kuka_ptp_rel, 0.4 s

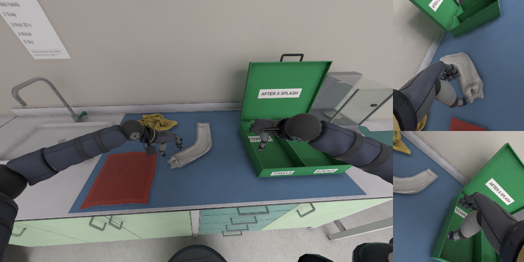R joints 53 75 -50 132 48 -73 59, 488 -297 1075, 14 -1 -99, 99 -4 14, 80, tips 15 -1 124, 21 94 125, 3 95 125, -13 95 122, -28 96 107. L joints 71 43 -81 105 75 -48 1, 528 67 989, 4 -6 -100, -51 86 -8, 60, tips 15 -9 125, 21 -84 126, 4 -84 125, -12 -85 122, -28 -87 110. Torso joints 760. Base. Head -6 43. Camera 132 -9 1477, 73 -7 -68, -10 -100 0

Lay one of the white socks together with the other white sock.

R: PTP_REL {A1 -0.03, A2 0.15, A3 0.03, A4 0.19, A5 0.00, A6 0.02, A7 0.11}
R: GRIP(80.3)
L: PTP_REL {A1 -5.11, A2 -2.98, A3 -1.94, A4 -4.41, A5 -3.98, A6 4.36, A7 -2.03}
L: GRIP(67.5)
L: SET_thumb({thumb_x 0.0, thumb_y 2.0, thumb_z 0.0})
L: SET_index({index_x 0.0, index_y -2.9, index_z 0.0})
L: SET_middle({middle_x 0.0, middle_y -2.0, middle_z 0.0})
L: SET_ring({ring_x 0.0, ring_y -2.0, ring_z 0.0})
L: SET_little({little_x 0.0, little_y -2.2, little_z -1.1})
